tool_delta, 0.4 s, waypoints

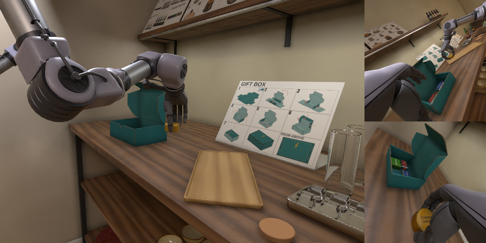R -37 157 792, 1 100 5, 2 -5 100, 46, tips 15 15 124, 23 76 125, 5 77 126, -13 70 122, -33 70 109. L -478 58 997, 44 90 0, -90 44 0, 96, tips 15 12 123, 26 -106 124, 5 -107 126, -16 -106 122, -40 -103 103. Base. Camera 266, 0 18 98, 100 -1 0

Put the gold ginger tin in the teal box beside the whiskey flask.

R596572496500504452485t501516497i500492499m500492498r500500500l500500500 L500500500500500500500t500500500i500500500m500500500r500499500l500500500 B500500500
